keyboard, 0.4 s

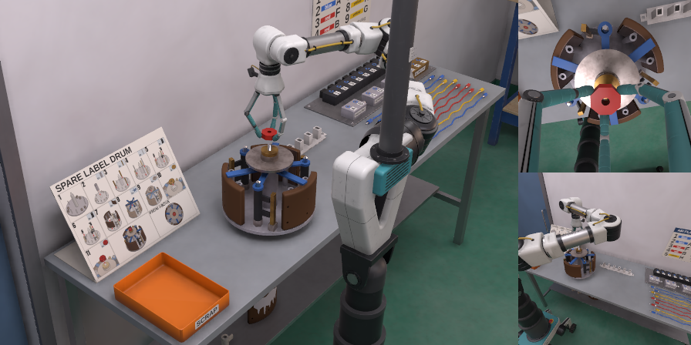R 37 1165 1930, 0 100 0, 98 0 18, 40, tips 0 -25 199, 23 14 199, -23 13 200. Base. Camera 1463, 0 56 83, 100 -1 0

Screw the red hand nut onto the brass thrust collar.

> d1 f8 w1 x15
